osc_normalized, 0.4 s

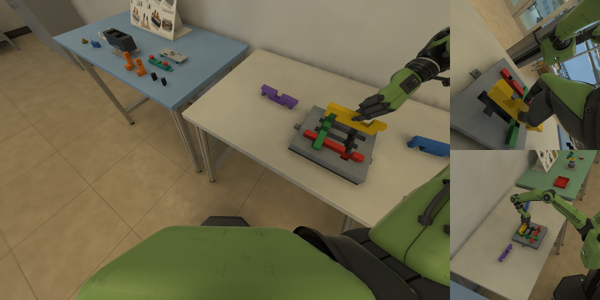R 468 -416 957, 20 36 -91, -81 59 6, 6, tips 15 31 124, 16 62 125, 6 44 66, -10 38 59. Base. Camera 118 1 1310, 51 1 -86, 2 -100 0

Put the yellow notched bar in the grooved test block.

[-0.005, -0.003, -0.096, 0.000, 0.000, -0.014, 1.00, 0.000, 0.000, 0.000, 0.000, 0.000, 0.000, 0.000, 0.000, 0.000, 0.000, 0.000, 0.000, 0.000, 0.000, 0.000]
